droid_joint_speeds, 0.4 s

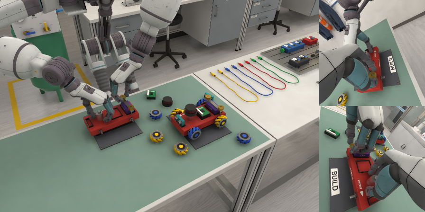R joints 88 79 -80 124 79 -41 -5, 563 -283 76, 0 1 -100, 65 76 0, 37, tips 21 29 153, 34 87 155, 9 87 154. L joints 150 1 -146 121 -20 -14 142, 520 -156 104, 1 -4 -100, -28 96 -4, 20, tips 22 -37 153, 34 -77 155, 9 -77 154. Torso joints 451. Base. Camera 1369 -455 780, -67 38 -64, 50 86 -1

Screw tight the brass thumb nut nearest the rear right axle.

[0.00, -0.01, 0.00, 0.00, -0.01, -0.01, 0.01, 0.62, 0.000, 0.000, 0.000, -0.002, 0.000, -0.001, 0.000, 0.000, 0.000, -0.24, 0.29, 0.22, -0.16, -0.37, 0.52, -0.33, 0.99, 0.005, -0.047, -0.019, -0.004, 0.032, -0.012, 0.000, 0.017, -0.012, 0.000, 0.000, 0.000, 0.000]
